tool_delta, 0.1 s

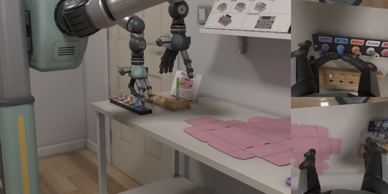R 122 240 1433, 0 100 0, -57 0 82, 126, tips 0 -75 145, 23 74 147, 0 74 147, -23 74 147. L -40 387 1642, -2 100 -5, -56 3 83, 3, tips 0 13 130, 23 -78 145, 0 -7 132, -23 -78 145. Base. Camera 448, 0 23 97, 100 1 0

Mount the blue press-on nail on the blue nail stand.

R500500500t500500500i500500500m500500500r500500500 L499501500500500500501t500501500m500499500r500499499 B500500500
